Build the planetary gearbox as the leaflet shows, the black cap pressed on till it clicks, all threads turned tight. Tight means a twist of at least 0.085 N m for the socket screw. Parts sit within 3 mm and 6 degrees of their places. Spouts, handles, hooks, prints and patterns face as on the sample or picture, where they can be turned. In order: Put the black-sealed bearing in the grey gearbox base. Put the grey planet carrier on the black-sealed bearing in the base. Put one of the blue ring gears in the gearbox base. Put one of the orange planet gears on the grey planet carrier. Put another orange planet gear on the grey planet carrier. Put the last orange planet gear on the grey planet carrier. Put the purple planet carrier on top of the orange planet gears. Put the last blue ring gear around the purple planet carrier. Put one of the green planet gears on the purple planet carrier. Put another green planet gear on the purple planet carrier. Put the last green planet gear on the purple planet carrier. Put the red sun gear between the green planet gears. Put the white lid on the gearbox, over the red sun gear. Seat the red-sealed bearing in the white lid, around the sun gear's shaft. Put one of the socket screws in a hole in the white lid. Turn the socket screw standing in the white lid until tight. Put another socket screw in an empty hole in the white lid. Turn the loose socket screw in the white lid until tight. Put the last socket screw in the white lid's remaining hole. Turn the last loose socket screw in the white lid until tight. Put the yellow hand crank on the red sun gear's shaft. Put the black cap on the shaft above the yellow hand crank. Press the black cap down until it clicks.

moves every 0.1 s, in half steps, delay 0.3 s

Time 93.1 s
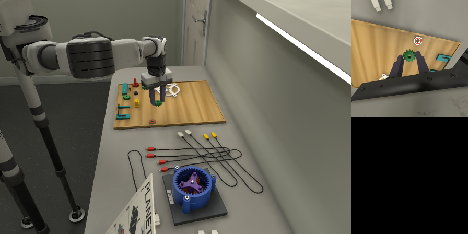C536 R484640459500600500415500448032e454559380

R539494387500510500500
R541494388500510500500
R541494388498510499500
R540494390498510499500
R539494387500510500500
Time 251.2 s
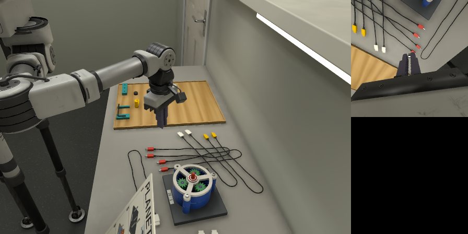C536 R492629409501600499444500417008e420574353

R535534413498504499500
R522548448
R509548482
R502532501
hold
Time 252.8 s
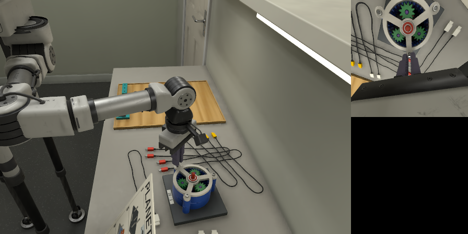C536 R503639381501600499441500420008e417580352

hold
R500502500
hold
hold
R500502500500542500500
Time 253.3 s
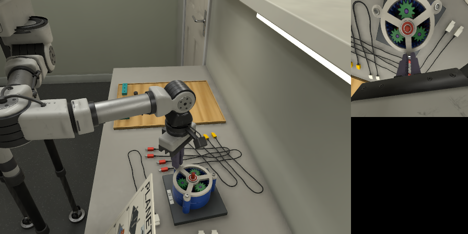C536 R503641380501600499441500420008e417581352

R500502500500582500500
R500502500501602498500
R500502500501604498500
R500502500501606498500e500504500
R500502500503606499500
R500502500503604499500
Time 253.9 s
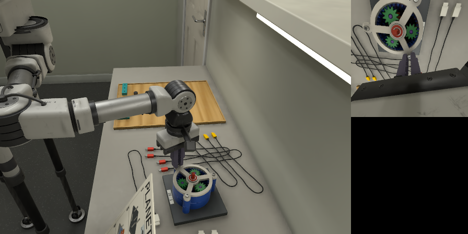C536 R503641381501600499411500454008e417581352

R500502500503604499500
R500502500500604500500
R500502500500590500507e498506499
R500502500500518500500
R500502500500438500500
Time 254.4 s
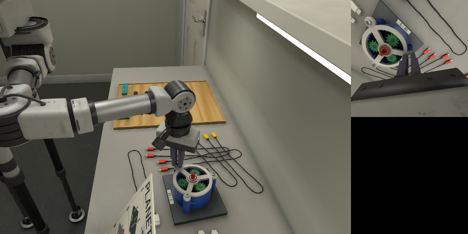C536 R503641381501600499410502544008e417581352

R500502500499392502500
R500502500499382502500
R500500500499382502500
R500500500500382500500
R500500500498382499500
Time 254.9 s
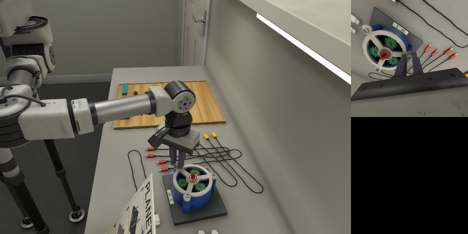C536 R503641380501600499409501540015e417581352

R500500500498382499500
R500500500497384501500e500504500
R500500500499384502500
R500500500499382502500
R500500500499382502500
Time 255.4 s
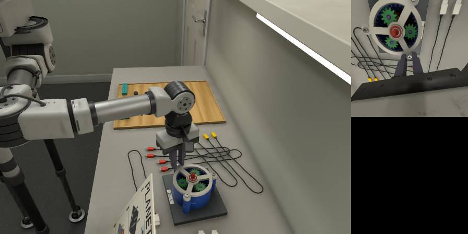C536 R503642381502600499419501441015e417581352

R500500500497382501500
R500500500498384499500
R500500500500384500500
R500500500499382502500e498508499
R500500500499382502500
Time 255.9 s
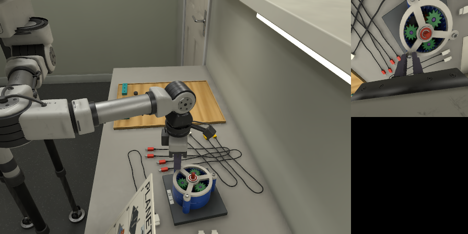C536 R503642381501600499510499401015e417581352

R500502500499382502500
R500500500497384501500
R500500500498382499500
R500500500500382500500
R500502500499382502500
